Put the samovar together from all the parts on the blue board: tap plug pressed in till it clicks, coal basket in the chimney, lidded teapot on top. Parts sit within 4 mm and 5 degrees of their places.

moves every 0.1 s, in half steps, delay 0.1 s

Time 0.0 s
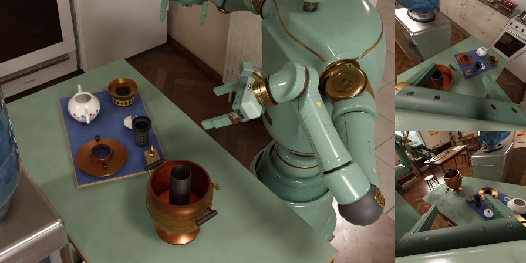C544 R503698575488538408401504514110e544728663 L522688466420556521524498597110e602701410

hold
B499500504
B496499516
B492499531
R503498500 B489498545
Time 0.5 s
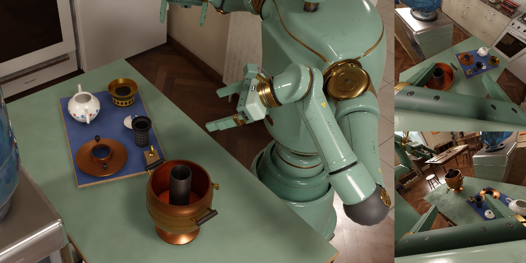C544 R503698570493537408401504510110e541728660 L527688463419557517520498598110e610701410

L504498499 B486498556
B483497566
B482497571
B482497572
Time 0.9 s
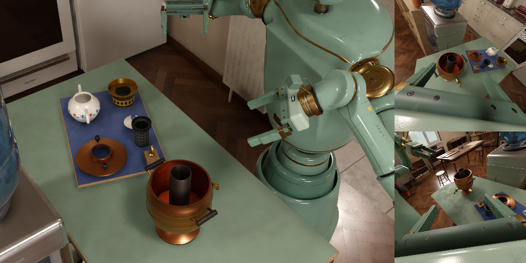C544 R507698555508538408400504494110e531728652 L548688453418556504504498600110e634701414

B482497570
B484497564
B487497554
B489498542
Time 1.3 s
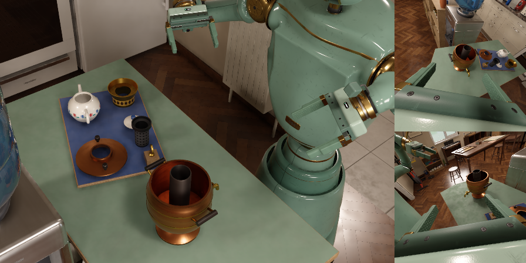C544 R515698536527538411404504472110e516728634 L578688445418556486482498598110e674701427

B493499527
hold
hold
hold
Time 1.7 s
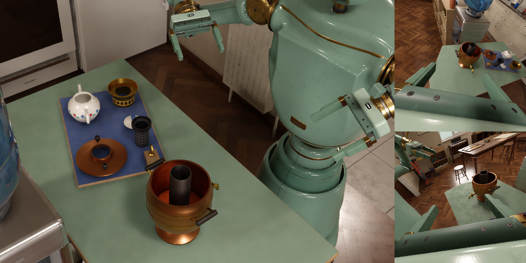C544 R518698533531538413405504468110e514728630 L584688445419556482477498597110e682701431

hold
hold
R476512490504510499460
R449526477508522497460
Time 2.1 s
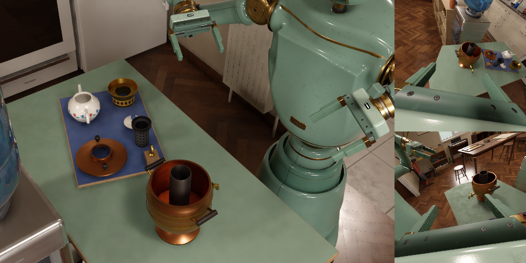C544 R516699532529538412405505470110e514728630 L584688445419556482477498597110e681701431

R429536469513530496460
R419542465514534494500
R421544463514536494460
R426544463514538494473
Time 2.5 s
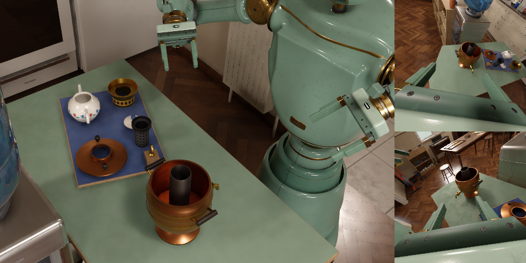C544 R502707525513545412401510490057e512724631 L584688445419556482477498597110e681701431

R433544462514538494500e476484479
R441544463516538496500e475492469
R452544463516538496500
R460544463514538494500
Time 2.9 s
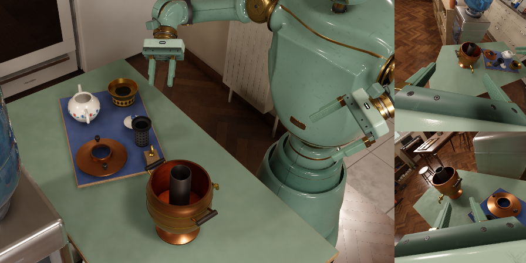C544 R488716517492555417403514518043e506721626 L584688445419556482477498597110e681701431

R470544465514536494500
R477544469514536494500
R486544475516538496500
R493542479516538496500
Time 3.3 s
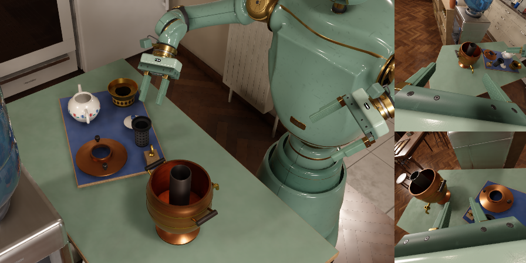C544 R482727509472565429413514548043e501723613 L584688445419556482477498597110e681701431

R500538486514534494500
R506536489513530496500e475470469
R508536492513530496500e459420482
R506536497513530496500e458394480
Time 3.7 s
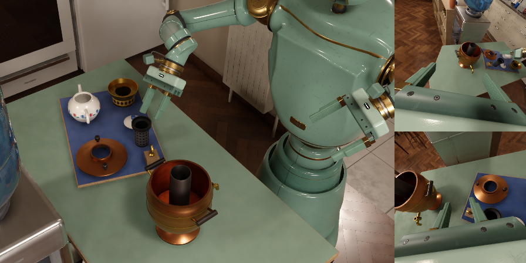C544 R483736506459572444428512568043e496716605 L584688445419556482477498597110e681701431

R504538504513530493500e465396470
R506540508513532493500e474414455
R504544510516536493500e480430446
R506544511517536494500e487450439
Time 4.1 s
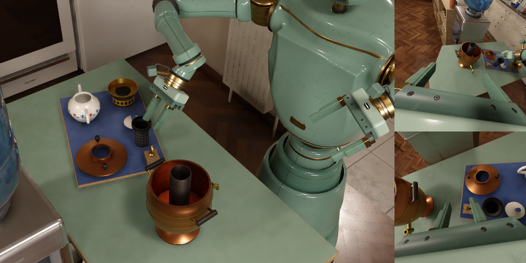C544 R483743506452578459444508582043e491701600 L584688444419556482477498597110e681701431

R504546513517534494500e493474442
R500558506513528496500e497494446
R497564497508520497500e500506455
R494552494506510497500e503512466
